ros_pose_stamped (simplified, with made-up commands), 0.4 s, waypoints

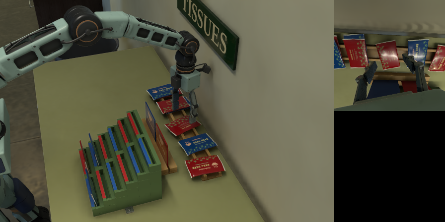R 691 92 87, -1 -1 -100, 31 -95 0, 89. Base. Camera 274 -968 971, 25 75 -61, 95 -32 -1
pose: {position: {x: 0.6911, y: 0.0919, z: 0.0868}, orientation: {x: 0.988, y: 0.157, z: -0.006, w: 0.003}}
gripper: {position: 0.0891}
base: {forward: 0.0000, left: 0.0000, turn_left: 0.000}

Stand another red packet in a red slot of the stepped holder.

pose: {position: {x: 0.6962, y: 0.0924, z: 0.0771}, orientation: {x: 0.989, y: 0.148, z: -0.001, w: 0.001}}
base: {forward: -0.0002, left: -0.0001, turn_left: 0.000}
